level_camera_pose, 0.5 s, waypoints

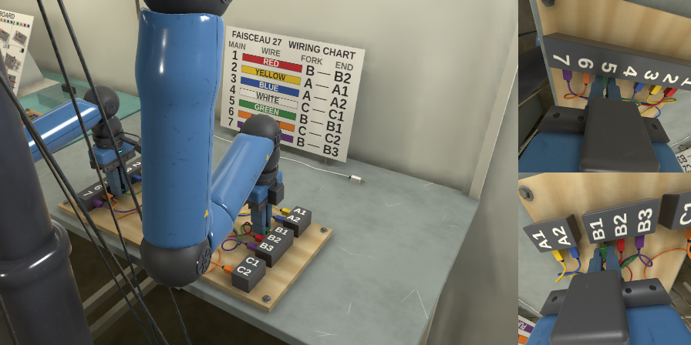R 3 639 808, 1 100 0, -54 0 -84, 11. L -341 640 957, 2 100 -1, 54 0 84, 11. Base. Camera 1534, 0 53 85, 100 0 0
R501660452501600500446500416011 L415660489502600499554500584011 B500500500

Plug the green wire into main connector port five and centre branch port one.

R502659451501600500446500416000 L415660489502600499554500584000
